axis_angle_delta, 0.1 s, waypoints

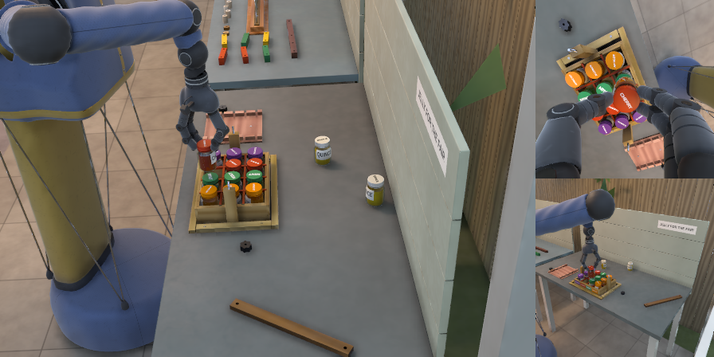R 564 -267 199, 0 -1 -100, -98 21 -1, 36, tips 0 -29 176, 15 29 178, -15 29 178. Base. Camera 1214 -1734 1185, -25 78 -58, 96 27 -6

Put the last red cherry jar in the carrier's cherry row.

position: -0.4 2.8 -0.2; rotation: 0.21 0.19 0.96 2.1; gripper: 2.1; thumb: 0.0 1.3 -0.3; index: 0.0 -0.9 -0.2; middle: 0.0 -1.1 -0.3
base: 0.0 0.0 0.0
